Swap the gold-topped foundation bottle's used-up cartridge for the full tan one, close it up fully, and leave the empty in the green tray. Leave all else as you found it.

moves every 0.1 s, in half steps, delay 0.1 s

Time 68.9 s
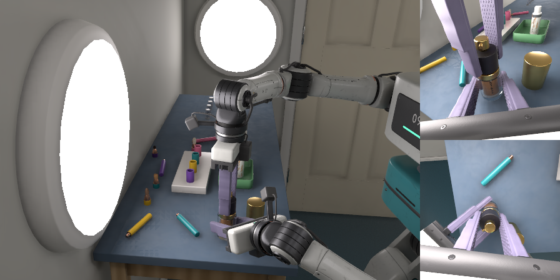C523 R513629448500600500548500588038e556570509 L511643452458542580589500546043e602632362

R500500500500604500500
R500500500500600500500
R500500500500586500500
R500500500500568500511
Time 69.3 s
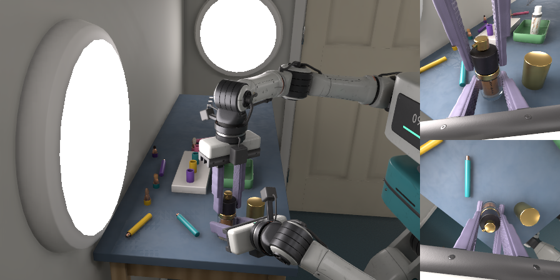C523 R513629448500600500594500534038e556570509 L510643452458542580589500546043e602632362

R500500500500538500500
hold
R500500500500502500500
R500500500500496500500
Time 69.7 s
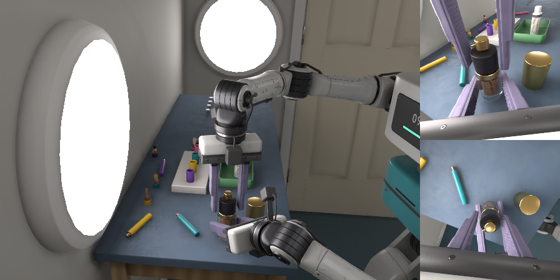C523 R513629448500600500598500518049e557570509 L510643452458542580589500546043e602632362

R500500500500474500500
R502500499500446500500
R502500499500422500500
R500500500500404500500
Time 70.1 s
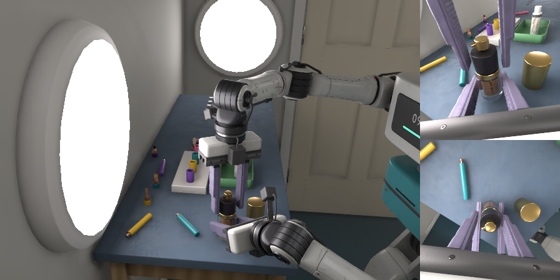C523 R513629448500600500586500552049e557570509 L510643452458542580589500546043e602632362

R498500501500398500500
R500500500500396500500
R500500500500396500500
R500500500500396500500
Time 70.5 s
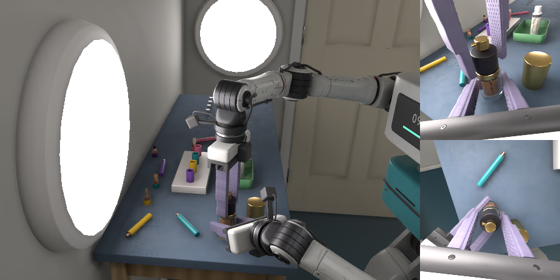C523 R513630448500600500525500597049e556571508 L510643452458542580589500546043e602632362

R500500500500396500500
R500500500500394500500
R501500502500394500500
R501500502498396501500
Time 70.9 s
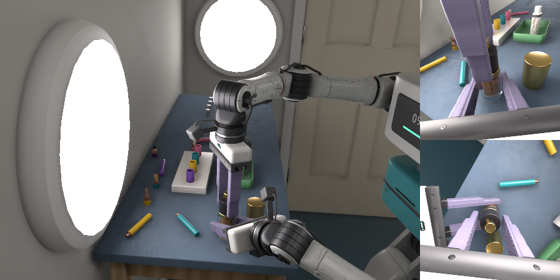C523 R513630448500600500449500586049e556571508 L510643452458542580589500546043e602632362

R500500500498396501500
R500500500500396500500
R500500500500396500500
R500500500500396500500
